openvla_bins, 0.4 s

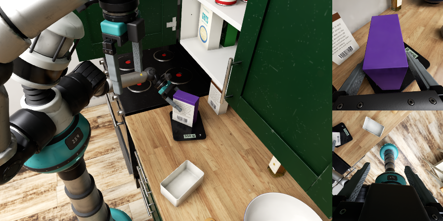R -84 -75 537, 0 72 69, -40 63 -66, 80. L 89 -33 1233, 74 67 8, -48 60 -64, 80. Camera 1862, 1 -73 -69

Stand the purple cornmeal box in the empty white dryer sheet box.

128 128 128 128 128 128 255 128 128 128 128 128 128 159
